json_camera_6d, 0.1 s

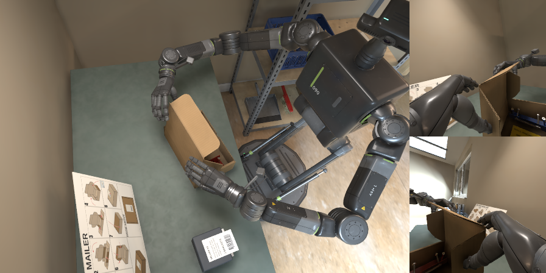R -122 -87 1091, 24 93 26, -39 34 -86, 90, tips 16 -5 124, 21 99 126, 4 99 125, -13 99 122, -27 100 105. L -6 102 1006, -44 -29 85, 74 41 52, 91, tips 15 7 124, 21 -99 126, 4 -99 126, -13 -100 121, -28 -99 105. Base. Camera 1960, 9 -46 -88
{"right": {"position": [-0.122, -0.087, 1.091], "rotation": [0.890, -0.110, -0.443, -0.386, 0.340, -0.858], "gripper": 0.090, "thumb": [0.016, -0.005, 0.124], "index": [0.021, 0.099, 0.126], "middle": [0.004, 0.099, 0.125], "ring": [-0.013, 0.099, 0.122], "little": [-0.027, 0.100, 0.105]}, "left": {"position": [-0.006, 0.102, 1.006], "rotation": [0.503, -0.864, -0.033, 0.744, 0.413, 0.525], "gripper": 0.091, "thumb": [0.015, 0.007, 0.124], "index": [0.021, -0.099, 0.126], "middle": [0.004, -0.099, 0.126], "ring": [-0.013, -0.100, 0.121], "little": [-0.028, -0.099, 0.105]}, "base": [0.000, 0.000, 0.000]}

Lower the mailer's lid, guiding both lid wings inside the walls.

{"right": {"position": [-0.122, -0.087, 1.091], "rotation": [0.890, -0.110, -0.443, -0.386, 0.339, -0.858], "gripper": 0.087, "thumb": [0.015, -0.003, 0.125], "index": [0.021, 0.099, 0.126], "middle": [0.004, 0.099, 0.125], "ring": [-0.013, 0.100, 0.122], "little": [-0.027, 0.100, 0.105]}, "left": {"position": [-0.006, 0.097, 1.009], "rotation": [0.503, -0.864, -0.035, 0.745, 0.412, 0.526], "gripper": 0.091, "thumb": [0.017, 0.007, 0.124], "index": [0.021, -0.099, 0.126], "middle": [0.004, -0.099, 0.126], "ring": [-0.013, -0.100, 0.121], "little": [-0.027, -0.099, 0.105]}, "base": [0.000, 0.000, 0.000]}
